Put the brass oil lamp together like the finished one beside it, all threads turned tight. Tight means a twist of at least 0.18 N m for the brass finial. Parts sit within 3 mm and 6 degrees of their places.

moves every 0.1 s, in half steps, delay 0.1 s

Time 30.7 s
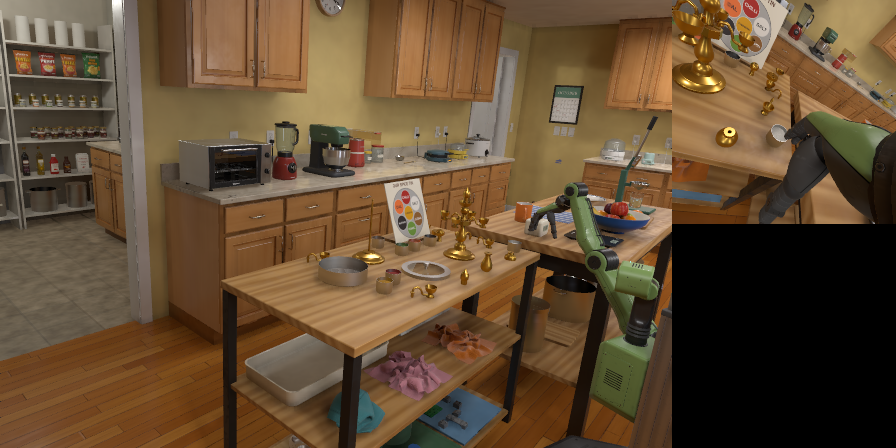C515 R723624739500600500451500587096t515488623i521606624m504606625r487607622e757635683

hold
Rm500498500
Ri498500500m500481499r500489501
Ri496500500m500456485r500458494
Ri495500500m502445462r502437467
Rm502460457r503450448
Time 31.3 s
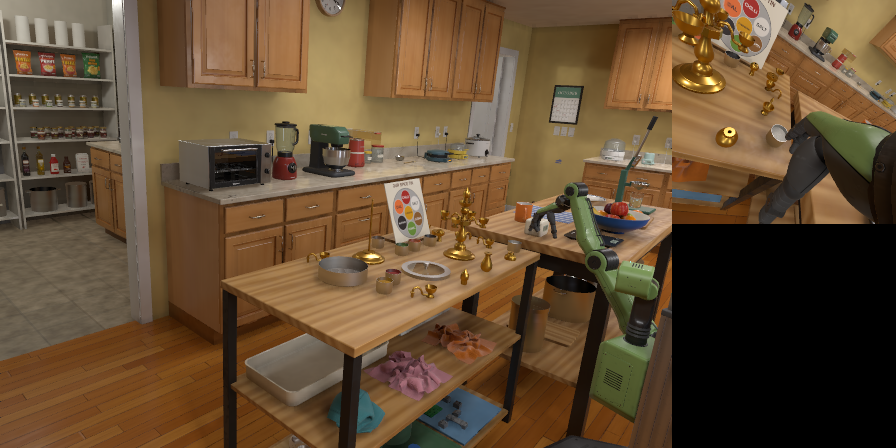C515 R723624739500600500451500587085t515488623i518605624m504571617r487576620e757635683

Ri498500500m502483470r502479458
Rr501497480
Rm500499494r500499493
Rm500500495r500500495
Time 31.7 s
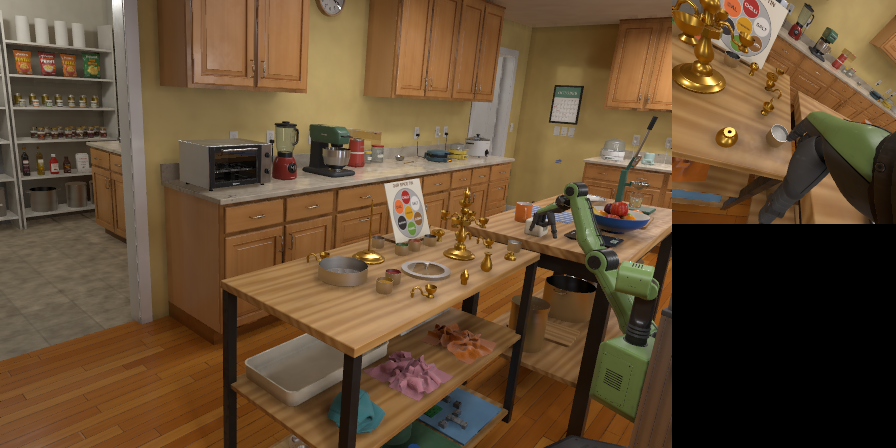C515 R723624739500600500451500587072t515488623i515605624m506543579r490540571e757635683

R500498500e500498500
R500490500e500490500
R500478500e500478500
R500466500e500468500
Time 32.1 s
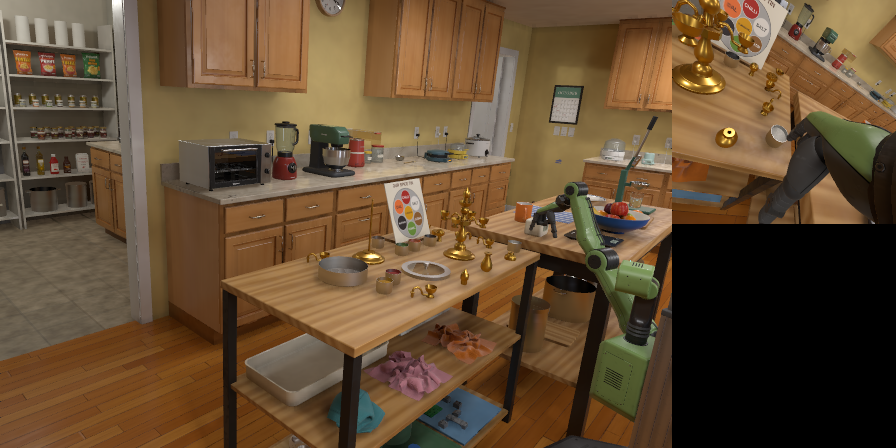C515 R723623739500600500451500587072t515488623i515606624m506543574r490540566e757634683

R500458500e502458499
R500450500e510438483
R500442500e521418464
R499442498e515426474
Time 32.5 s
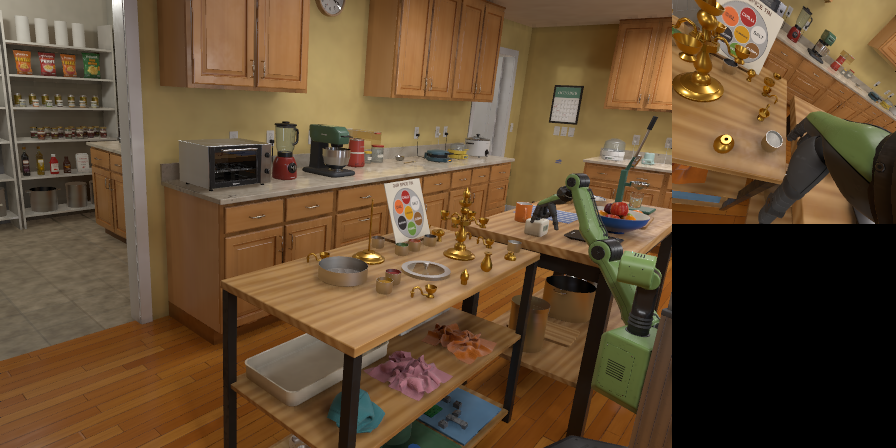C515 R723614739500600500451500587072t515488623i515606624m506543574r490540566e758624682

R500446500e506444491
R498454504e498456501
R500454503e498456504
R498452501e498458504
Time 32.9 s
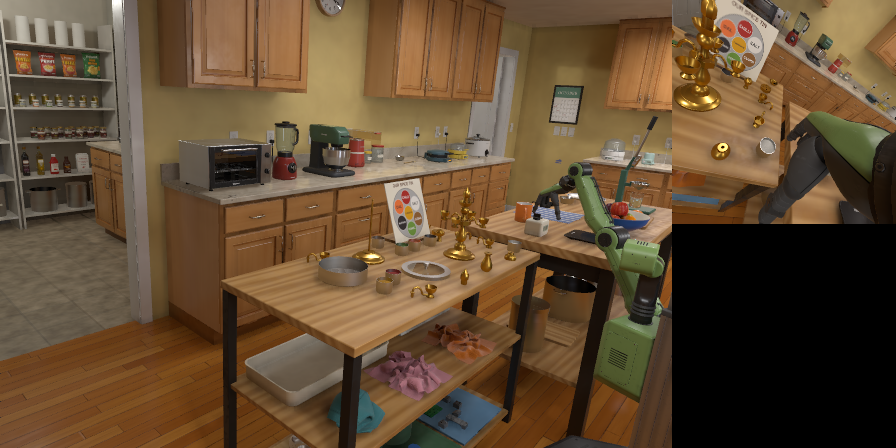C515 R723603739500600500451500587072t515488623i515606624m506543574r490540566e759611678

R498448501e500450497
R498448501e502450496
R499450498e500452497
R498454501e498456501
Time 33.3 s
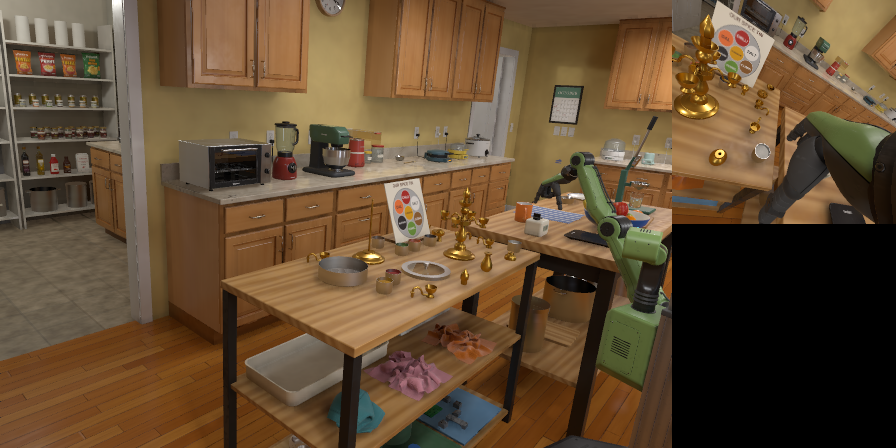C515 R723593739499600501451499587072t515488623i515606624m506543574r490540566e759601678

R498452501e500452500
R500450500e500454503
R500450500e500454500
R500450503e502452499
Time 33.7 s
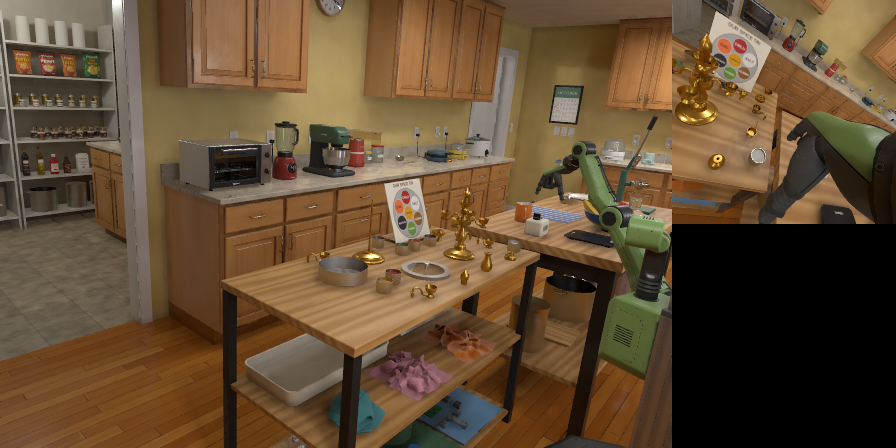C515 R723583739500600500451500587072t515488623i515606624m506543574r490540566e759591678

R501450502e502452499
R500450500e500452500
R498452501e497456502
R498458501e489472518
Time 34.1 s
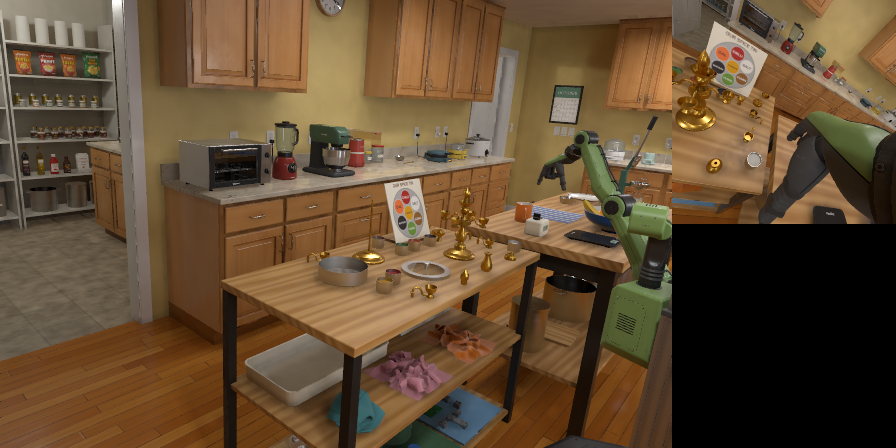C515 R723573739500600500451500587072t515488623i515606624m506543574r490540566e759581678

R500468500e479496536
R500480500e485500526
R498492501e496496508
hold
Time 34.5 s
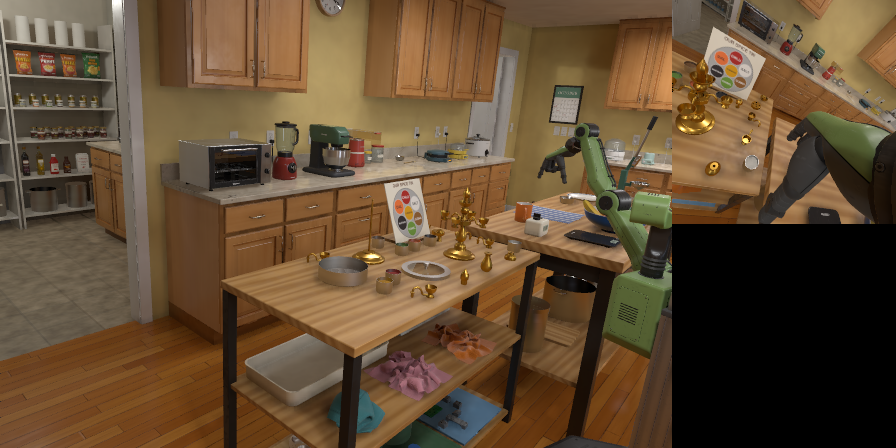C515 R722567740500600500451500587072t515488623i515606624m506543574r490540566e757578683

R500498497
hold
hold
R500498500
R500492500e500492500
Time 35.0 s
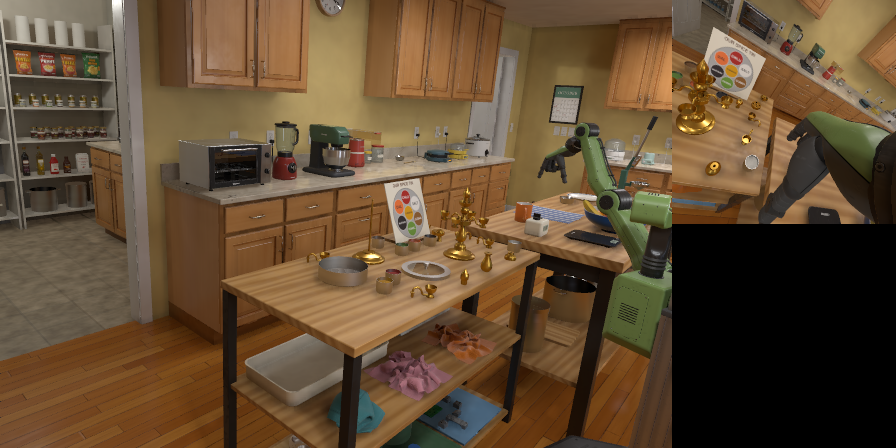C515 R722567739500600500451500587072t515488623i515606624m506543574r490540566e757577683

R502482499e500484503
R500470500e500474503
R500460500e500462500
R499452498e506444488
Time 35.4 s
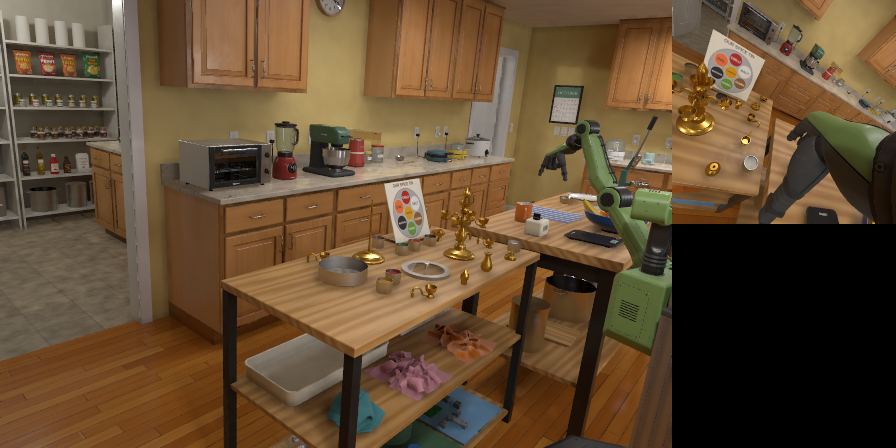C515 R723564739500600500451500587072t515488623i515606624m506543574r490540566e757574683

R499444498e519420466
R499444498e516426471
R502446499e506442488
R498450504e502452499
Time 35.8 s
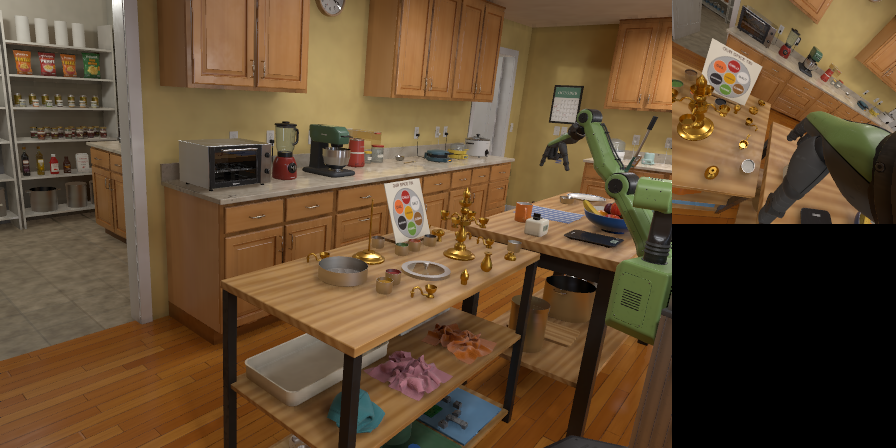C515 R723553739500600500451500587072t515488623i515606624m506543574r490540566e759560678

R498452504e500452500
R500452500e498454501
R500448500e500452497
R498448501e502450496
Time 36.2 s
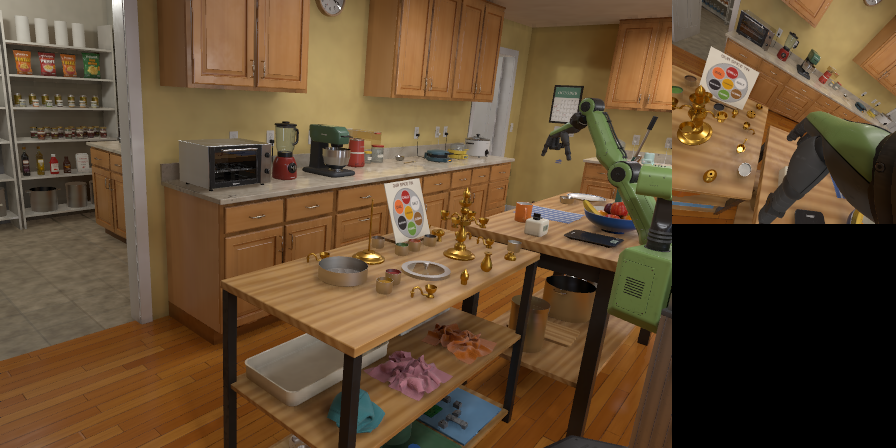C515 R723543739500600500451500587072t515488623i515606624m506543574r490540566e759550678

R498450501e502452499
R500452500e498456501
R500454500e498458504
R498450501e500454500
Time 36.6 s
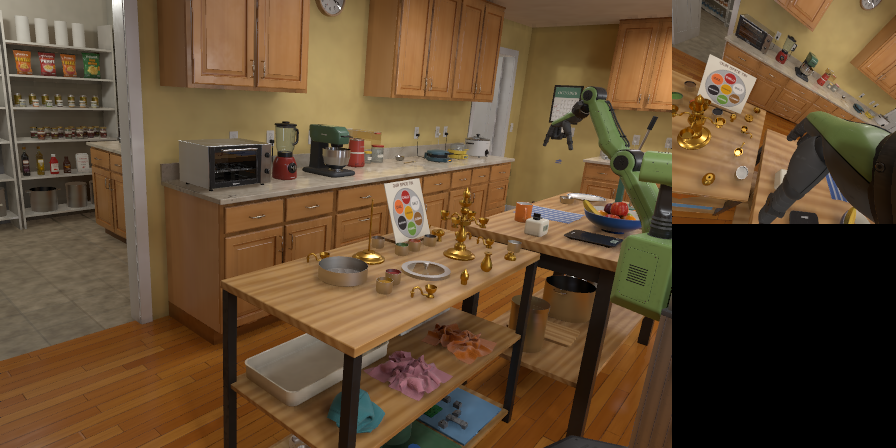C515 R723533739500600500451500587072t515488623i515606624m506543574r490540566e759540678

R498450501e502450496
R500450500e502452499
R500450500e500454500
R498452501e500456503
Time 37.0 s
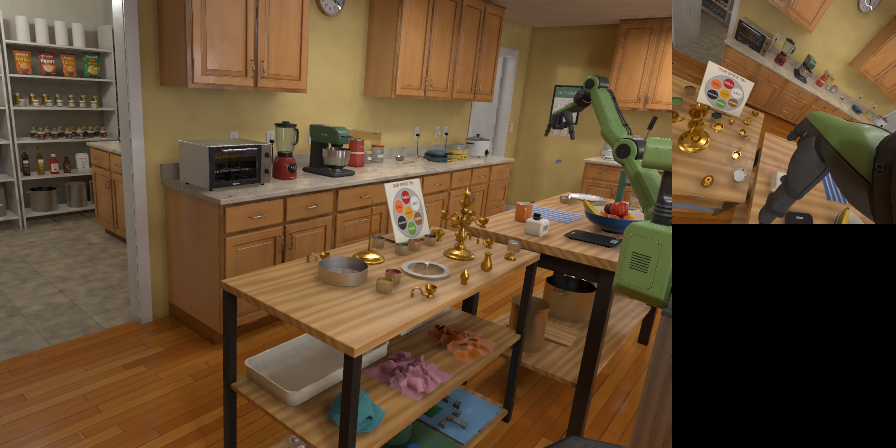C515 R723523739500600500451500587072t515488623i515606624m506543574r490540566e759530678

R498452501e498456501
R500456500e494466512
R500462500e484488532
R500474500e484496529
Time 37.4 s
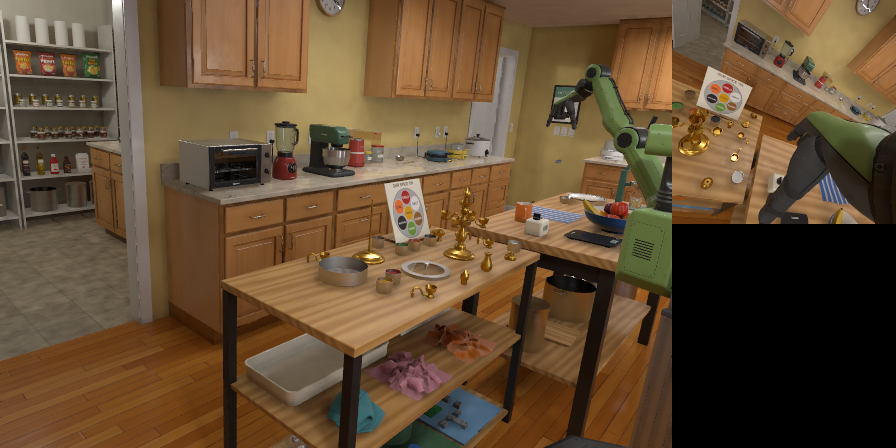C515 R722513739500600500451500587072t515488623i515606624m506543574r490540566e759521679

R500488503e492496513
R500496500
hold
hold
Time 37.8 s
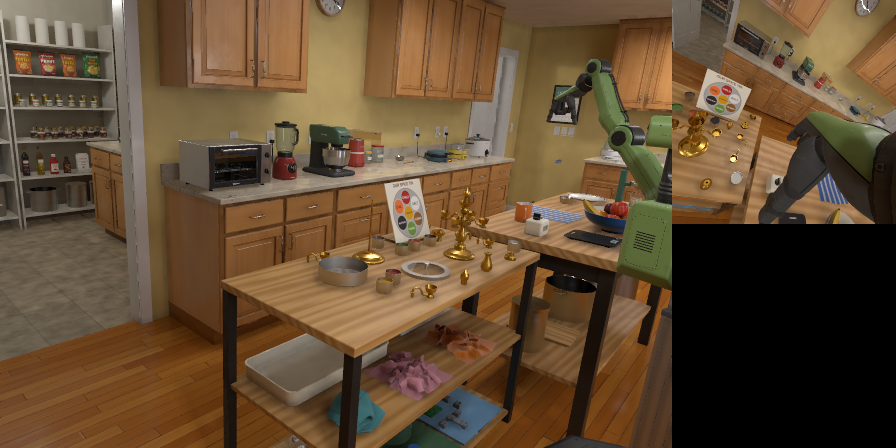C515 R722510740500600500451500587072t515488623i515606624m506543574r490540566e756521683

hold
hold
R483520528507500502500t500507502i500493502
R469540556512500506500t500512501i500489501
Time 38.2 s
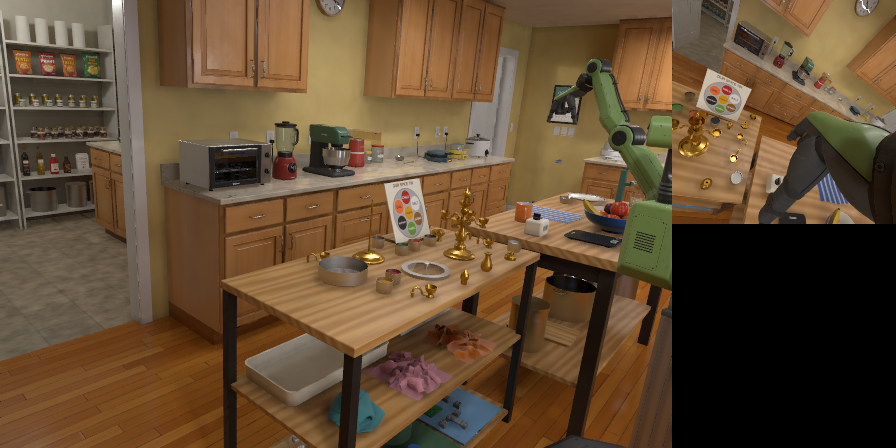C515 R722510739500600500451500587072t515488623i515606624m506543574r490540566e757520683

R458562574515500506500i500488501
R457568572516500508500t500511500i500489500
R459578561517500510500t500503500i500495500
R461584552518502511500t500517500i500483500m500500498r500500498
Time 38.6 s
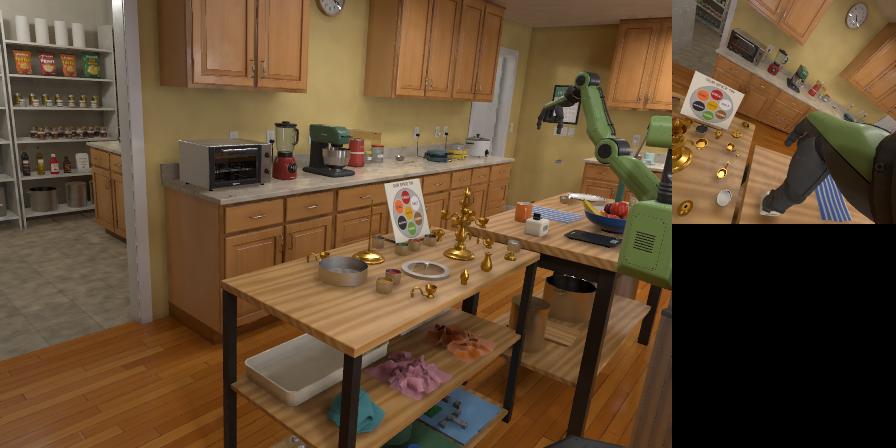C515 R715521752495599510451489587052t515501624i515591625m506543574r490540566e751536693

R464592539517502512500t500504500i500496500m501500500r500500499
R468600524512504513500t501516499i501485499m500500498r500500498
R473604508508504514500t500495500i500507500m500500501r500500501
R478604491504506515500
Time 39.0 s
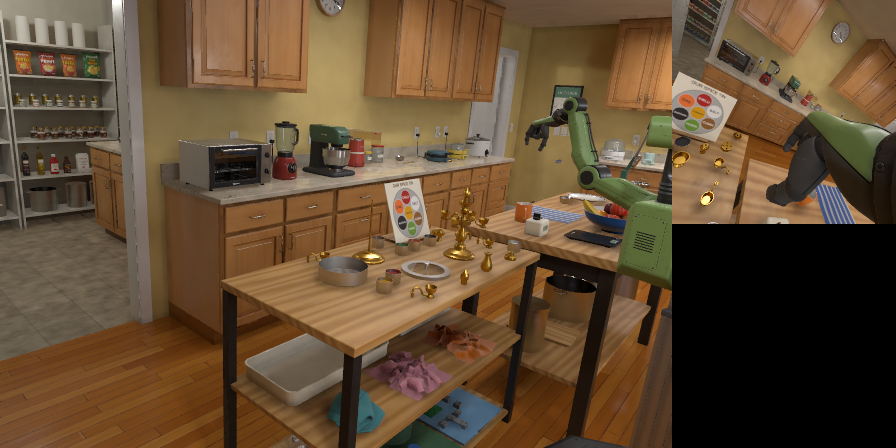C515 R707539761487597521454475585035t515512625i516580626m507543573r490540565e744562702

R483604480499506516500i499510500
R485604474495506516500
R489604468492508516500
R490604467490508517500
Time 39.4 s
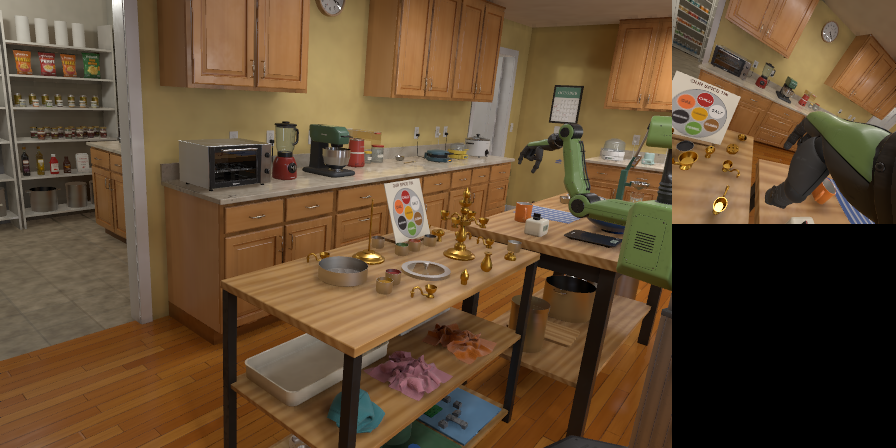C515 R703561758477595522461470587044t515507625i515587626m506543574r490540566e741589703

R492602466488508517500
R492602466485510516500
R492604466482510516500
R492604469482510516500
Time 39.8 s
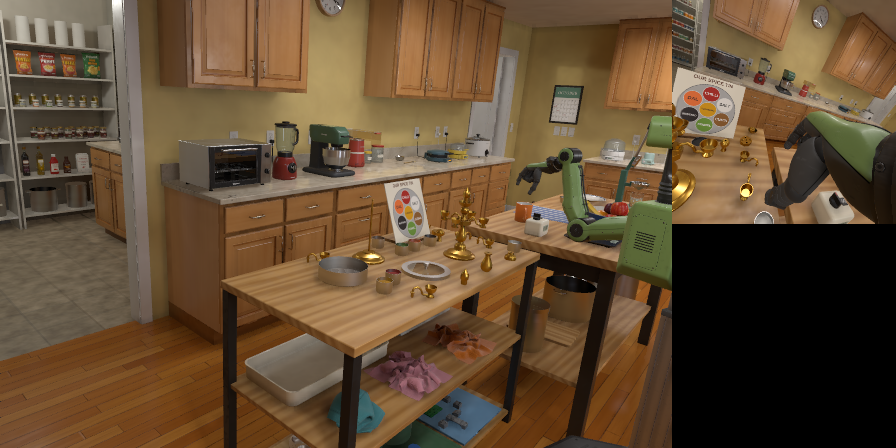C515 R701582751467593517470473592045t515506625i515587626m506543574r490540566e742611697

R493604470481510514500
R494606469481510514500
R496606468481512514500
R498604467481512514500
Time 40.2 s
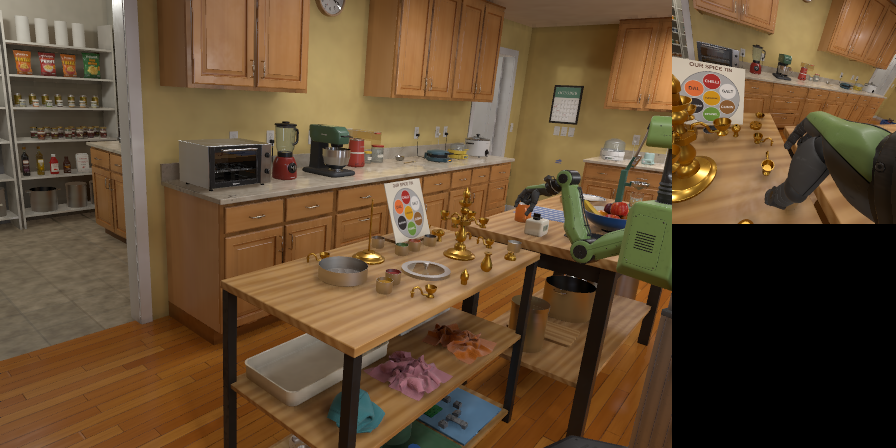C515 R699604745458590507480483596045t515506625i515587626m506543574r490540566e744629687

R499604468482512513500
R500602467482512513500
R502594469484512512500
R502576473487510510500
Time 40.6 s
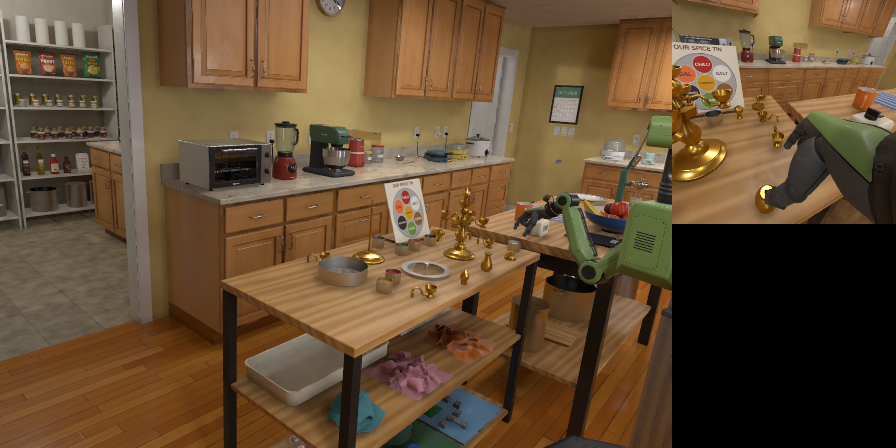C515 R699626738449586500490494599045t515506625i515587626m506543574r490540566e748644673

R502544483491506504500
R501516494
hold
hold
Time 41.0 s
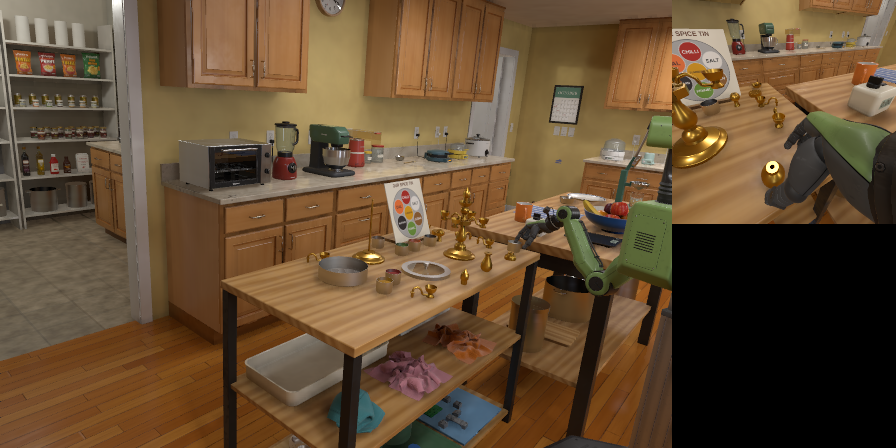C515 R699636734445584497495500600045t515506625i515587626m506543574r490540566e751650666

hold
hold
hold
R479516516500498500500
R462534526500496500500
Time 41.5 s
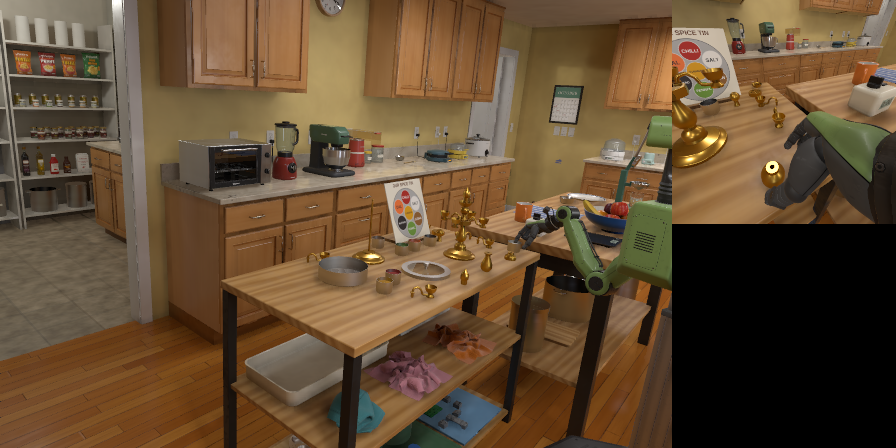C515 R699636734445584497495500600045t515506625i515587626m506543574r490540566e751650666

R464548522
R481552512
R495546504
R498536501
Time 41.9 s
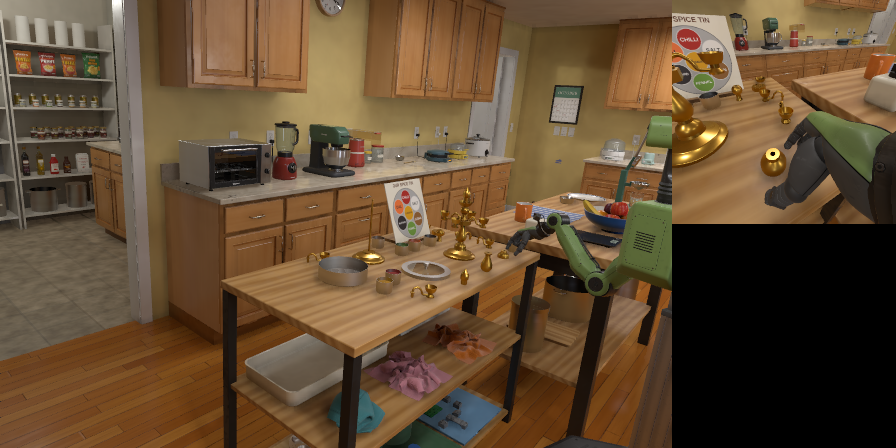C515 R693646738446584496493501600045t515506625i515587626m506543574r490540566e750650665

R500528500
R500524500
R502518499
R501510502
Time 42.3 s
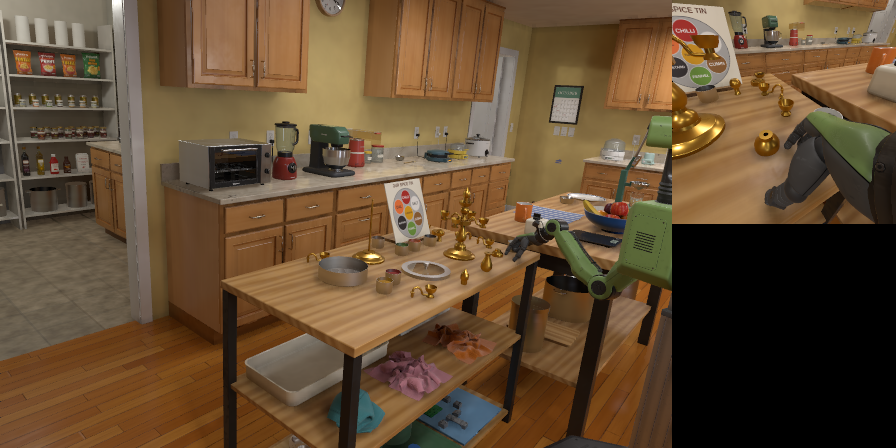C515 R693651738445584496493500600045t516506625i515587625m506543574r490540566e752652662

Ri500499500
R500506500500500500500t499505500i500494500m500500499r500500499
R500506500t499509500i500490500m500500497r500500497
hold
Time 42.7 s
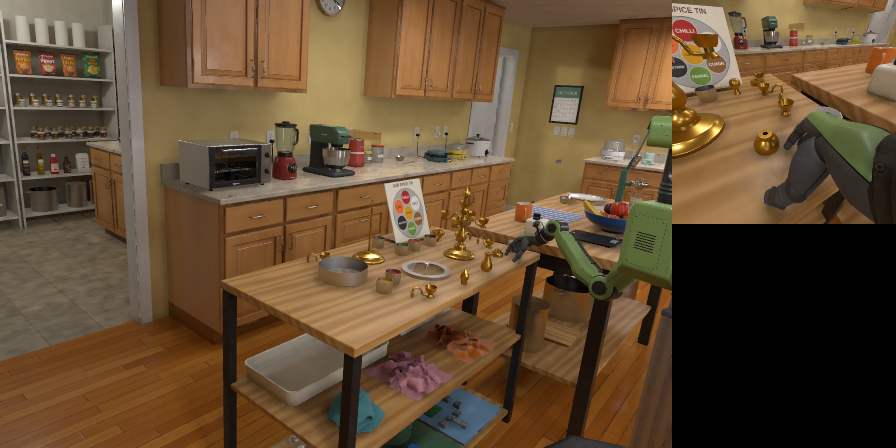C515 R693651738445584496493500600043t516506625i515585626m506543574r490540565e752652662

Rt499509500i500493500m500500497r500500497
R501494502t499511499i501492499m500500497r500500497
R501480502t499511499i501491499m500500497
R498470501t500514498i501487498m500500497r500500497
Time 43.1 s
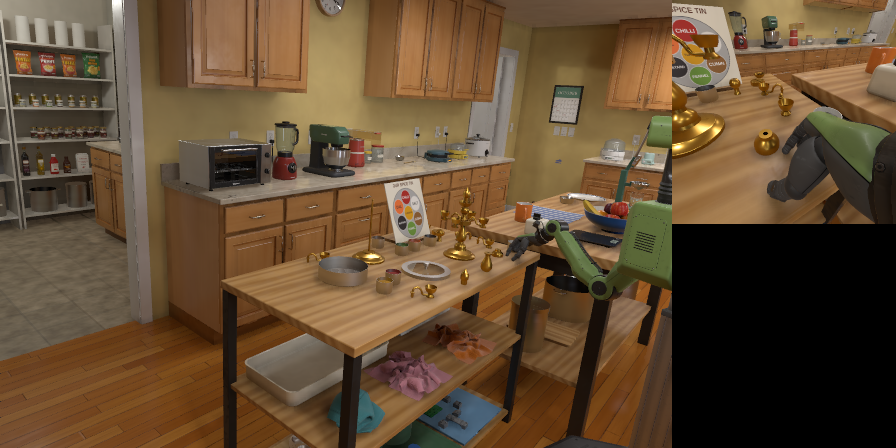C515 R693651738445584496493500600026t516518624i516574625m506544569r490540561e752652662

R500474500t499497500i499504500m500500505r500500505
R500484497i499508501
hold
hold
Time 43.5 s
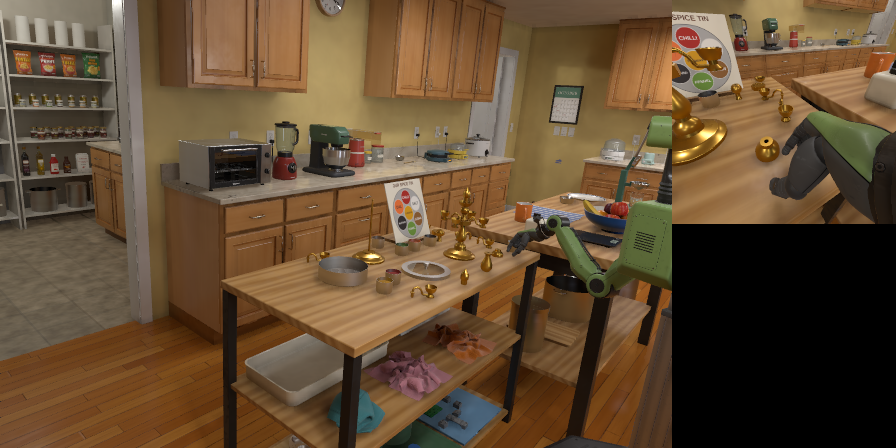C515 R693646738445584496493500600026t515519624i515576625m506543573r490540565e751651664

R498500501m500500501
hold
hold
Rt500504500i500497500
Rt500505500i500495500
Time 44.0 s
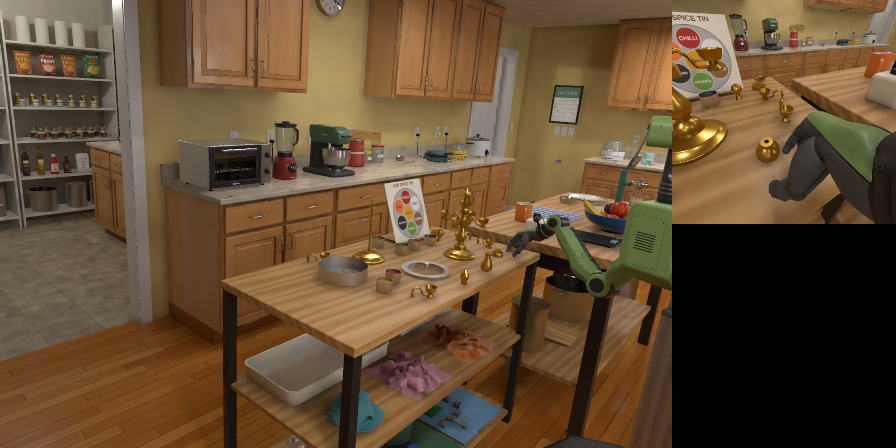C515 R693646738445584496493500600028t515517624i515577625m506543574r490540566e751651664

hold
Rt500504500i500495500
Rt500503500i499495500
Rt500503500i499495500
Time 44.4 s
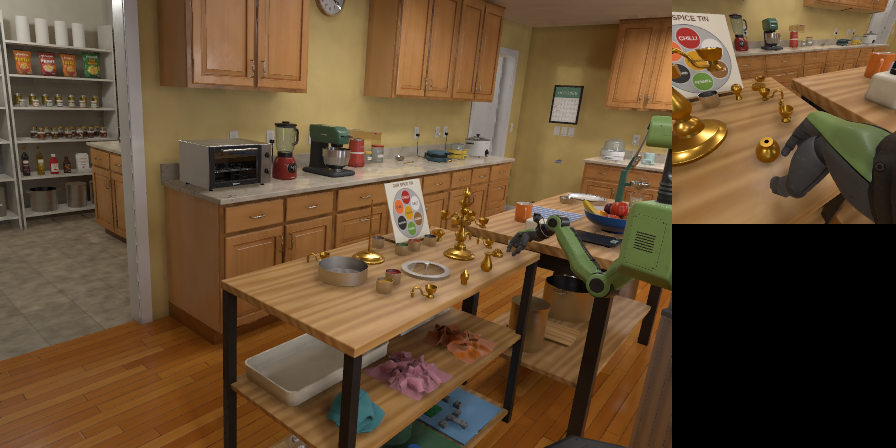C515 R693646738445584496493500600020t515523624i515571625m506543574r490540566e751651664

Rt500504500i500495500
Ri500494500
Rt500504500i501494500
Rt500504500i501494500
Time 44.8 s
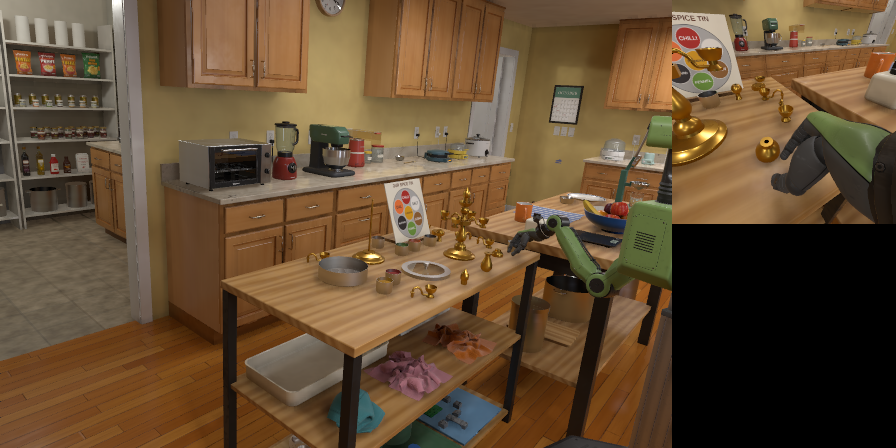C515 R693646738445584496493500600013t515526624i515564626m506543574r490540566e751651664

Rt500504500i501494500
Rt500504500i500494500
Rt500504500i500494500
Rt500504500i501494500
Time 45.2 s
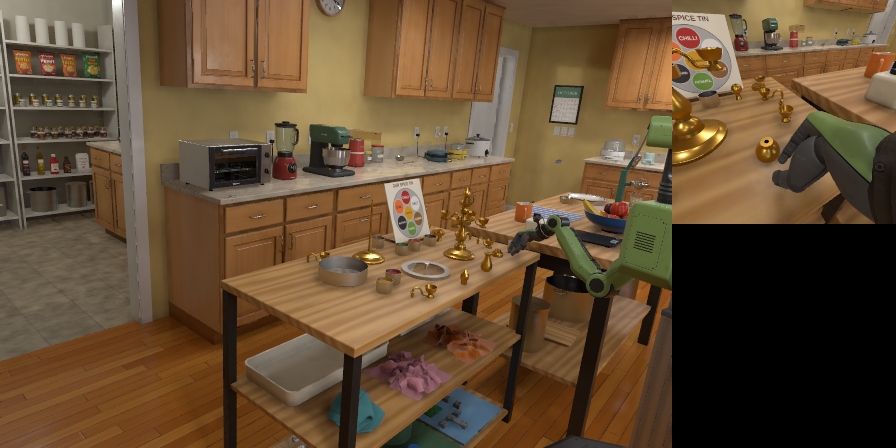C515 R693646738445584496493500600004t515531624i516557626m506543574r490540566e751651664

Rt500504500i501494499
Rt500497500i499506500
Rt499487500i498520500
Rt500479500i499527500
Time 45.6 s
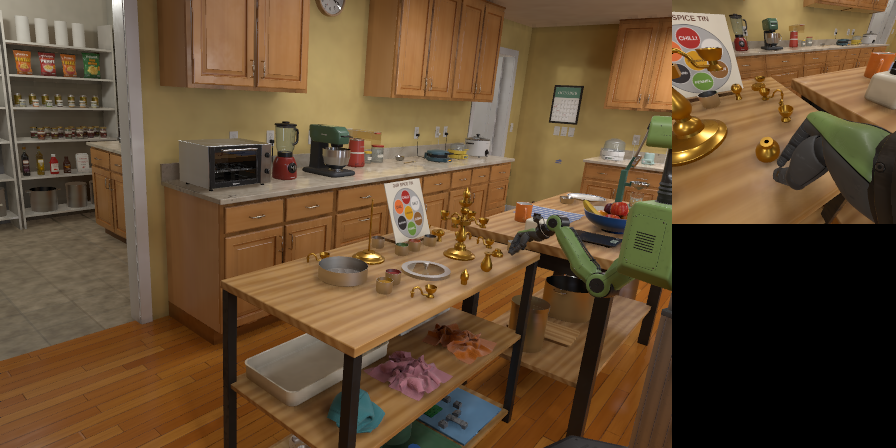C515 R693646738445584496493500600002t515533624i516556626m506543574r490540566e751651664

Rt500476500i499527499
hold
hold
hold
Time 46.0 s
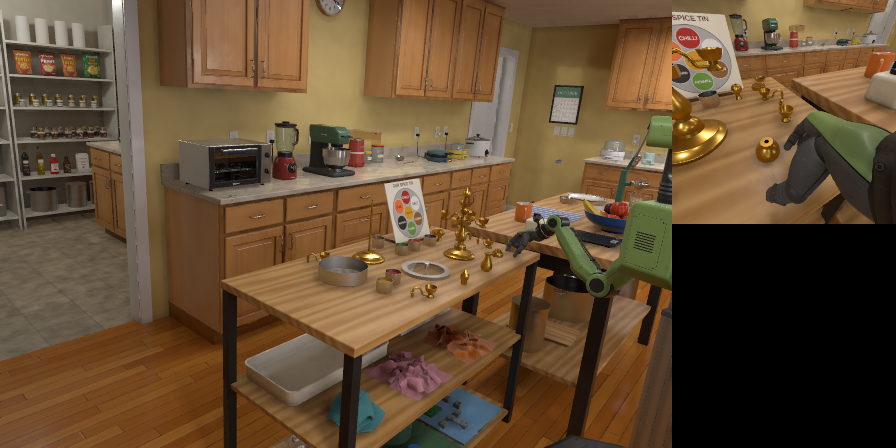C515 R693646738445584496493500600042t515508625i515586625m506544574r490540566e751651664

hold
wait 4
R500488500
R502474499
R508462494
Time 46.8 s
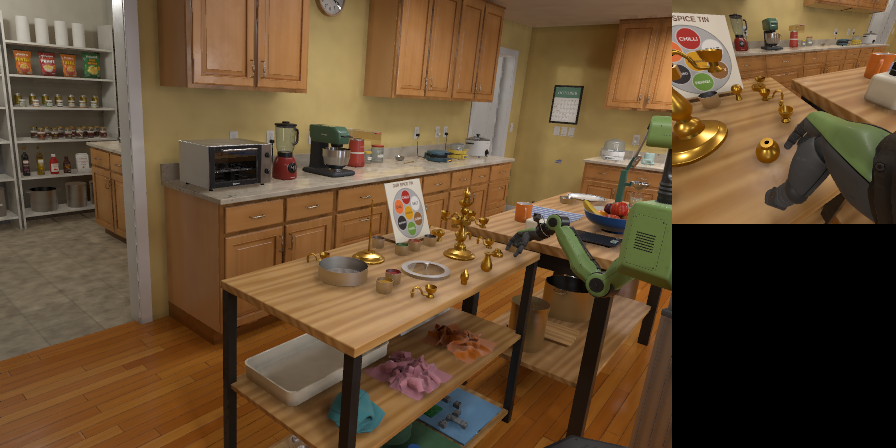C515 R693645738445583496493500600045t515506624i515587625m506544574r490540566e751651664

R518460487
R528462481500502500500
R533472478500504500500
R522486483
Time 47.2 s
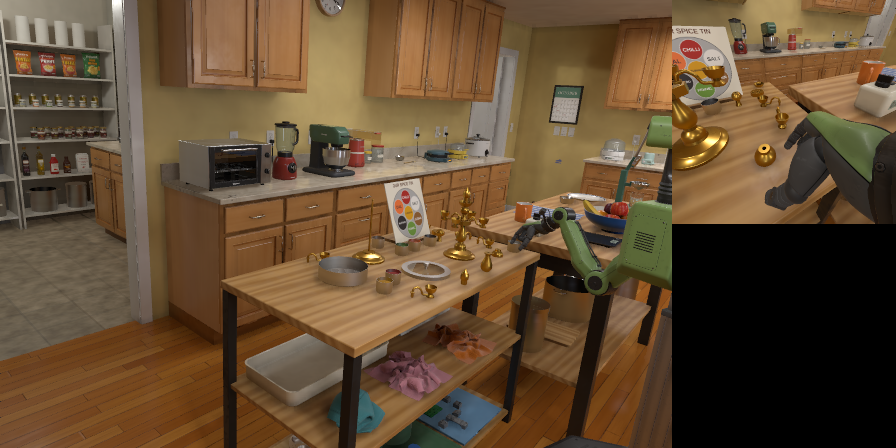C515 R697637735445584497494500600045t515506624i515587625m506543574r490540566e750649666

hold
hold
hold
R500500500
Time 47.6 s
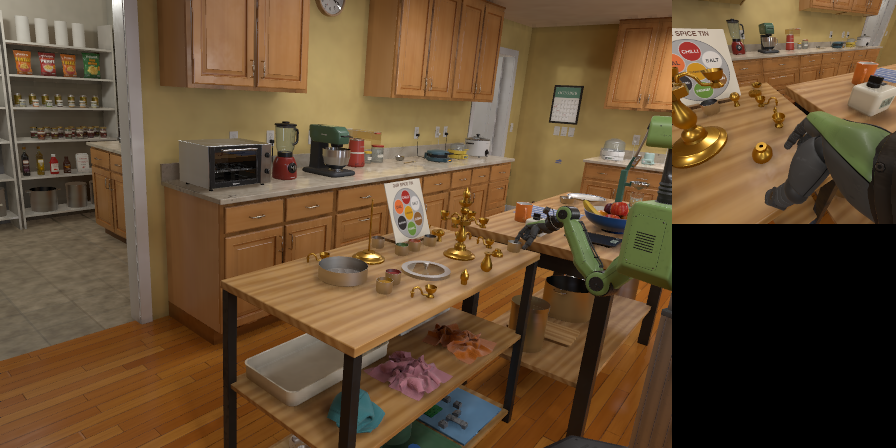C515 R699636734445584497495500600045t515506624i515587625m506544574r490540566e751650666

hold
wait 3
R477504520500498500500
R452510539500496500500
R437512550500494500500
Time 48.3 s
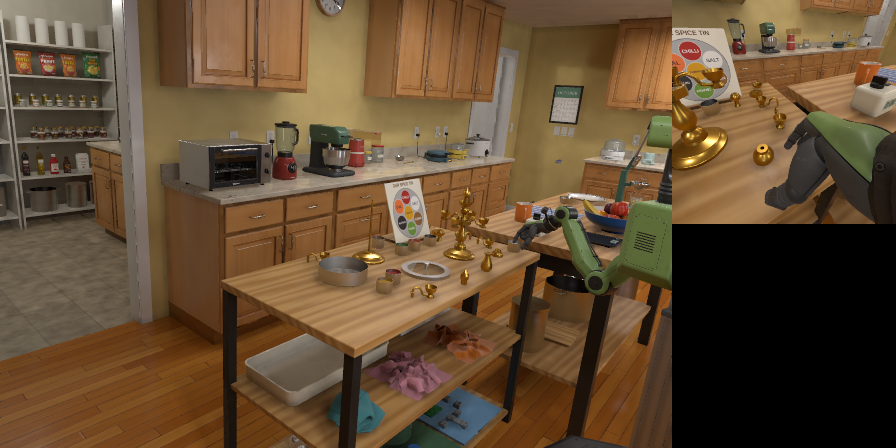C515 R696636736445584497494500600045t515506624i515587625m506544574r490540566e751649667

R439514549500494500500
R447518542500496500500
R458522534
R474528522
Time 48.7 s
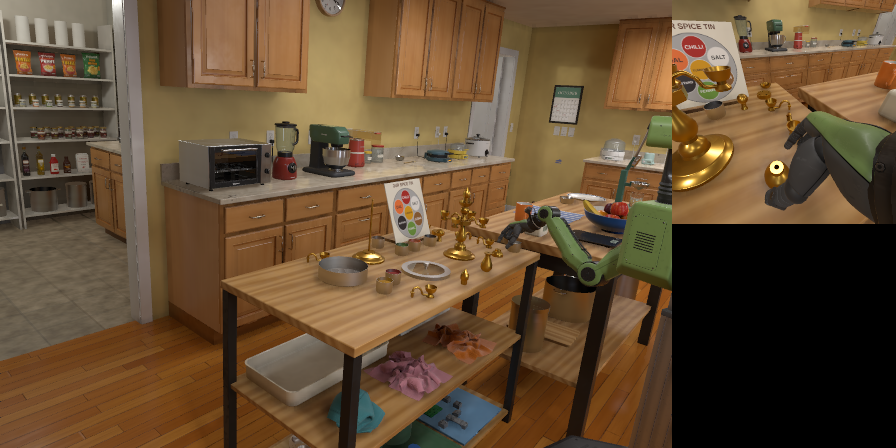C515 R684640745446584494490501600044t515506624i515587625m506544574r490540566e745643672

R489528508
R498528501
R500522500
R501514502
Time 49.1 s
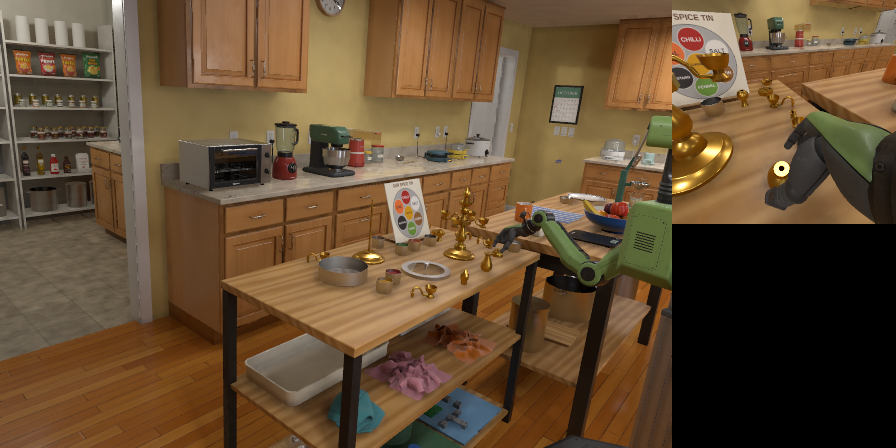C515 R682646747445584494490501600044t515506624i515587625m506544574r490540566e745643672

hold
hold
Rt500504500i500494500
Rt500505500
Rt500505500i500494500
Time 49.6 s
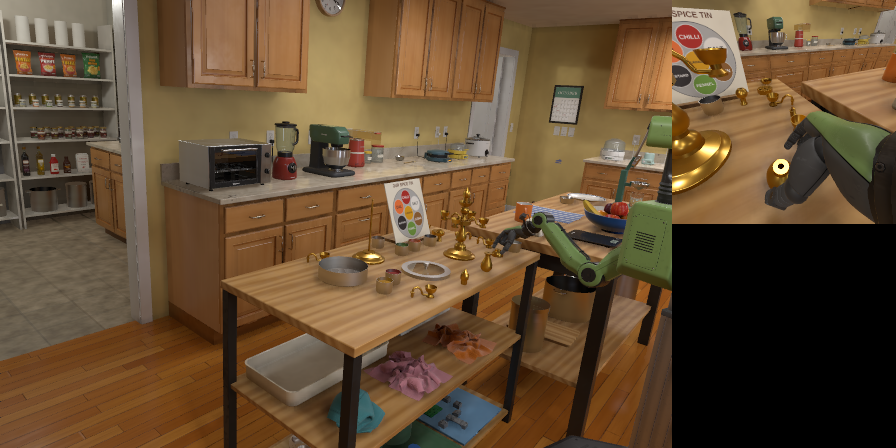C515 R682647747445584494490500600043t515507624i515586625m506544574r490540566e745644671

Rt500504500i500495500
Rt500504500i500495500
Ri500495500
Rt500504500i500495500
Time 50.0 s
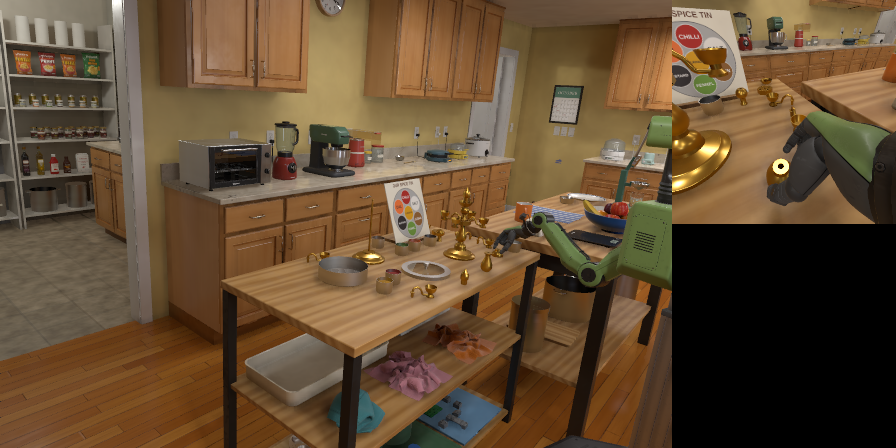C515 R682647747445584494491500600033t515512624i515578625m506543574r490540566e746644671

Rt500504500i500496500
Rt500504500i500496500
Rt500504500i500496500
Rt500504500i500496500
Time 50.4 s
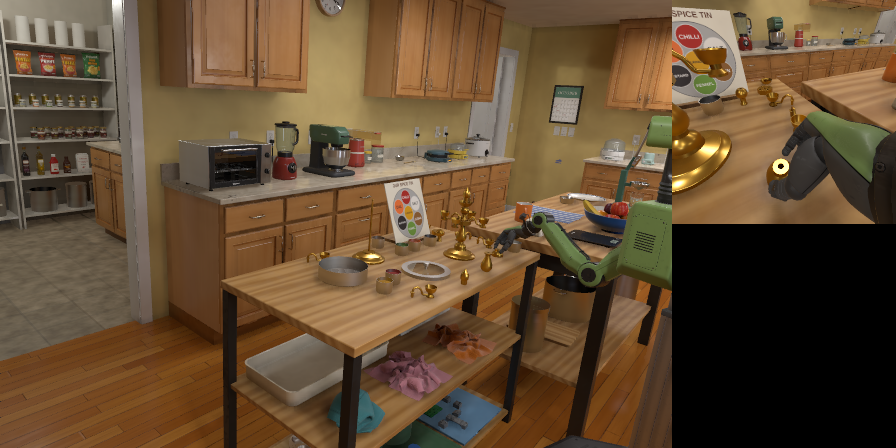C515 R682647747445584494491500600026t515517624i515572625m506543574r490540566e746644671

Rt500505500i500496500
Rt500505500i500496500
Rt500505500i500496500
Rt500505500i500496500
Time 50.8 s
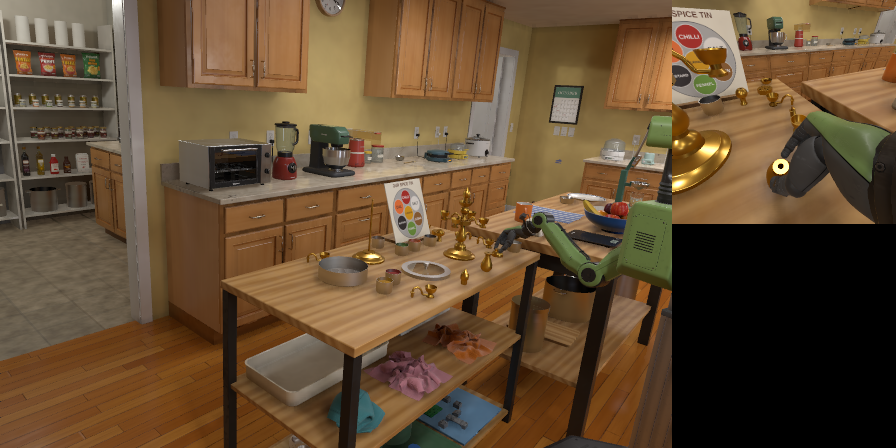C515 R682647747445584494491500600018t515523624i515568625m506543574r490540566e746644671

Rt500505500i500496500
Rt500505500i500496500
Rt500499500i500496500
Rt500503499i500497499
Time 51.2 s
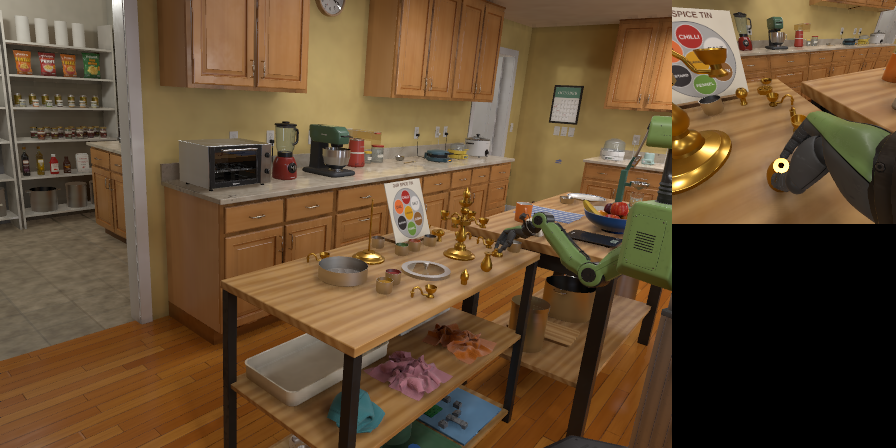C515 R682647747445584494491500600012t515527625i515565626m506543574r490540566e746644671

Rt500509498i501492498m500500498r500500498
Rt501516496i502488496m500500497r500500497
Ri502488496m500500497r500500497
Rt501516496i502486496m500500497r500500497
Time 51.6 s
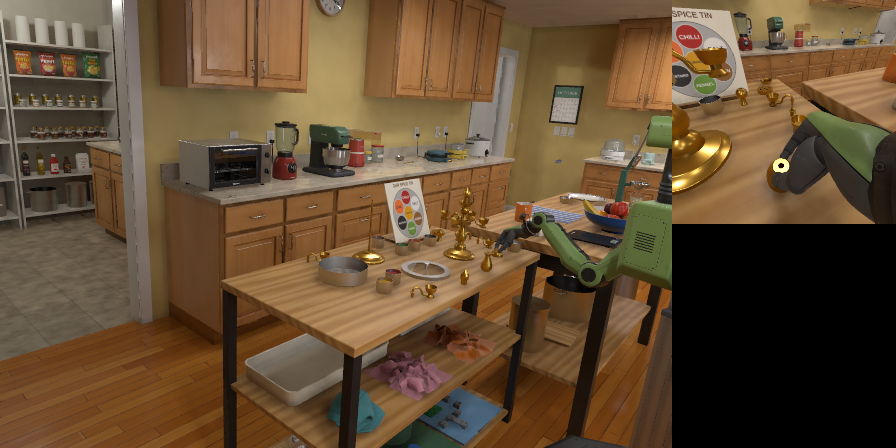C515 R682647747445584494490500600010t515528624i515563625m506544572r490540564e746644671

Rt501515496m500500497r500500497
Ri502487496m500500497r500500497
Rm500500497r500501497
hold
R500498500m500500497r500501497
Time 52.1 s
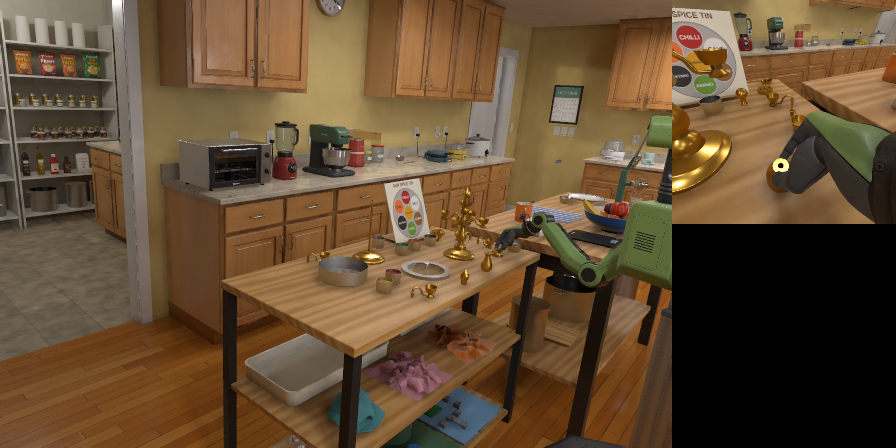C515 R682647747445584495490500600010t515528624i515562625m507544568r490541559e746644671

R500486500
R500468500m500500497r500501498
R501444502
R508426501
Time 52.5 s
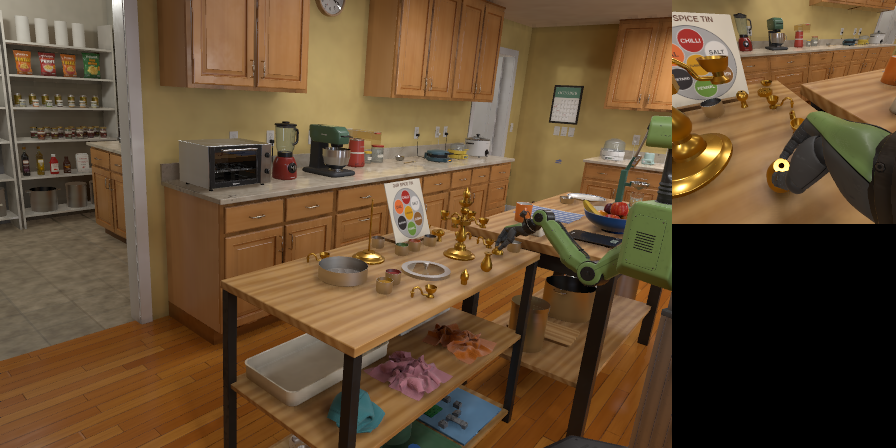C515 R682643747445584494490501600009t515529624i515562625m507544564r490542556e745643672

R530414503501506502500m500501499r500501500
R552410503500514503500
R566410505500518503500
R569412505500520503500
